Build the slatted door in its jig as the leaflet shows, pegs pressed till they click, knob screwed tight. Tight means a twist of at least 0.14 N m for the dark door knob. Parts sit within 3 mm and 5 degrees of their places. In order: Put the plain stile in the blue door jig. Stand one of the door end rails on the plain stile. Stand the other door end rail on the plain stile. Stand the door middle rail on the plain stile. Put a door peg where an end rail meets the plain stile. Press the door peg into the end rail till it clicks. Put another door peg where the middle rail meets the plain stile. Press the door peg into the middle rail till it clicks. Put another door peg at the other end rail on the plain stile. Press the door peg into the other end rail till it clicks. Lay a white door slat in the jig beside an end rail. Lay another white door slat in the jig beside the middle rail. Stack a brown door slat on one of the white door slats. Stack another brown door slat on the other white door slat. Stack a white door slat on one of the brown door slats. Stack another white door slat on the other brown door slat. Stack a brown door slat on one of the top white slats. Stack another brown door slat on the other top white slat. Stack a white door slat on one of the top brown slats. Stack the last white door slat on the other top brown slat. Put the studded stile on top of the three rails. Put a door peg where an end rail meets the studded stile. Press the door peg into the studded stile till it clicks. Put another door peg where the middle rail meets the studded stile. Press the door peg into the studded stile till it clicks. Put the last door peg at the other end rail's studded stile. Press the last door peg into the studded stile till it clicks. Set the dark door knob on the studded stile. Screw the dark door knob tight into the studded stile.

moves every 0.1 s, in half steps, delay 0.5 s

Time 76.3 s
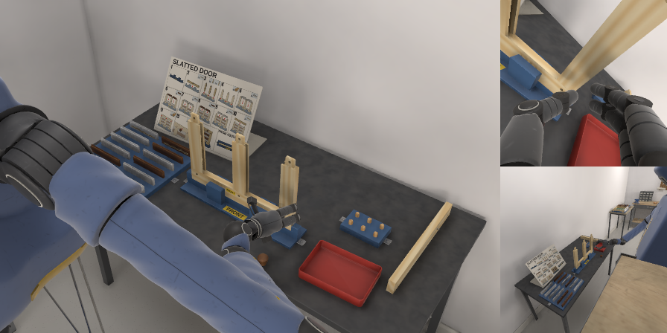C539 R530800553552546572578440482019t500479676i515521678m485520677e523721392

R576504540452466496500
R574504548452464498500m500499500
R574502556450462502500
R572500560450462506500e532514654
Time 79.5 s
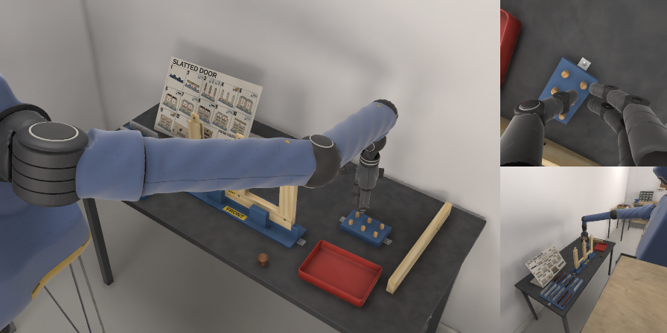C539 R591821585499600500512500599017t500480676i515519678m485518678e534702498

Rt500505500i500495500m500496500
Rt500505500i500498500m500496500
Rt500501500i500500499
Rt500499500m500496501
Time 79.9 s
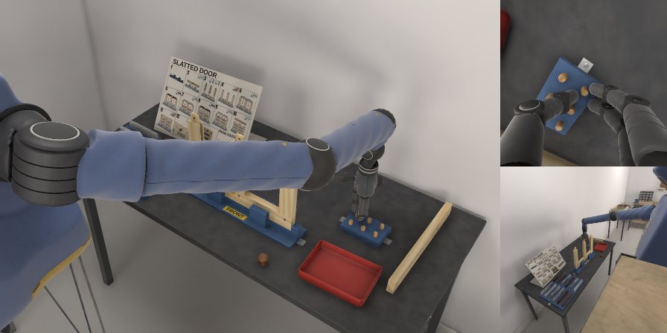C539 R591827585499600500512500599014t500481676i515517678m485517678e533705500

Rm500496501
Rm500495500
Rt500503499m500499499
Rt500506498i500497499m500498498
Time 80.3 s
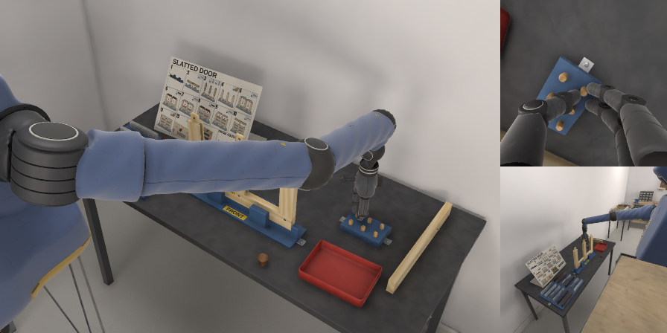C539 R591826584499600500512500599007t500484677i515514678m485513678e533705500

Rt500507498i500496499m500498498
hold
Rt500504499
Ri500495499
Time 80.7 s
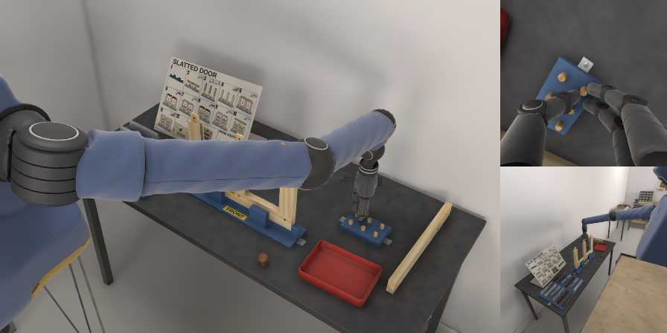C539 R591826585499600500512500599007t500483677i515515677m485509678e533705501

hold
hold
R494492500
R494484500
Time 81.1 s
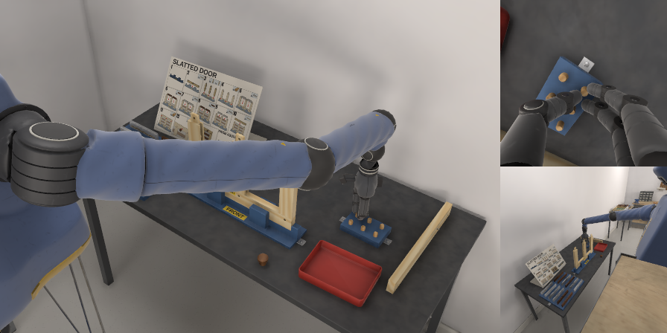C539 R591827584499600500512501599002t500486676i515515677m485507676e533705500

R496476500
R496468498
R494452496
R492438494502502500500
R482442484506506496500
